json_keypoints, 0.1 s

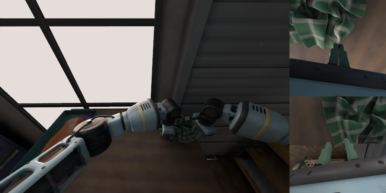R 487 -289 51, 2 1 -100, 97 23 2, 34. L 493 -111 43, 2 0 -100, -100 4 -2, 3. Base. Head 0 38. Camera 187 0 554, 79 0 -61, 0 -100 0
{"right": {"points": [484.0, -290.7, 170.9, 460.5, -295.0, 50.3, 512.6, -283.0, 51.6]}, "left": {"points": [490.8, -111.9, 163.2, 481.4, -110.9, 43.1, 504.0, -111.7, 43.4]}, "base": [0.0, 0.0, 0.000], "head": [0.002, 0.662]}

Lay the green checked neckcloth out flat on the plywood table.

{"right": {"points": [481.6, -291.1, 172.8, 456.3, -295.8, 52.2, 511.6, -283.0, 53.5]}, "left": {"points": [490.7, -111.9, 162.8, 482.6, -111.0, 42.6, 502.6, -111.7, 42.9]}, "base": [0.0, 0.1, 0.000]}
